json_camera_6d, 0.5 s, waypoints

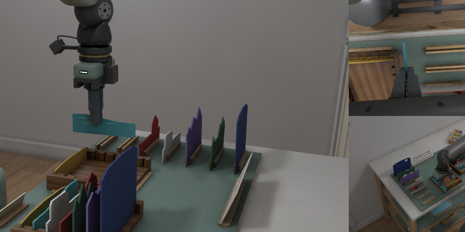R -164 3 1066, -2 96 27, 25 -26 93, 2. Base. Camera 413, 5 -96 -28
{"arm": {"position": [-0.164, 0.003, 1.066], "rotation": [-0.968, -0.086, 0.234, 0.249, -0.257, 0.934], "gripper": 0.002}, "base": [0.000, 0.000, 0.000]}

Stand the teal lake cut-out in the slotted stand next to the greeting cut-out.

{"arm": {"position": [-0.168, 0.013, 1.029], "rotation": [-0.557, -0.210, 0.804, 0.830, -0.115, 0.546], "gripper": 0.000}, "base": [0.000, 0.000, 0.000]}
